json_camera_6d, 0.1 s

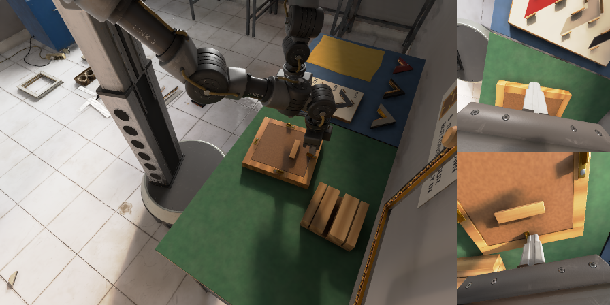R 277 -7 849, 16 61 77, 41 -75 51, 0. L 226 -175 916, 15 62 78, 90 24 -36, 0. Base. Camera 741, -5 -58 -81
{"right": {"position": [0.277, -0.007, 0.849], "rotation": [-0.897, -0.237, 0.374, 0.413, -0.753, 0.512], "gripper": 0.000}, "left": {"position": [0.226, -0.175, 0.916], "rotation": [0.413, -0.750, 0.518, 0.899, 0.245, -0.363], "gripper": 0.000}, "base": [0.000, 0.000, 0.000]}

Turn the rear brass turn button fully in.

{"right": {"position": [0.275, -0.017, 0.837], "rotation": [-0.897, -0.236, 0.374, 0.412, -0.752, 0.514], "gripper": 0.000}, "left": {"position": [0.226, -0.176, 0.916], "rotation": [0.413, -0.750, 0.517, 0.899, 0.244, -0.363], "gripper": 0.000}, "base": [0.000, 0.000, 0.000]}
